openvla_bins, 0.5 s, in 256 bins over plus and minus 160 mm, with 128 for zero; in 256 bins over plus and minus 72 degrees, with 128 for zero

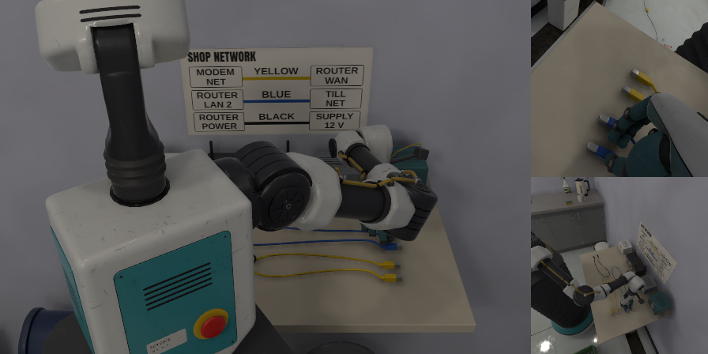R 279 127 1465, 17 64 75, -6 77 -64, 12, tips 15 33 124, 23 60 126, 7 60 125, -10 40 66, -22 39 59. Base. Camera 994, -2 -81 -59

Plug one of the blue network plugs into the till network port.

128 129 132 128 128 127 32 128 128 128 128 128 128 128 128 128 128 128 128 128 128 128 128 128 128
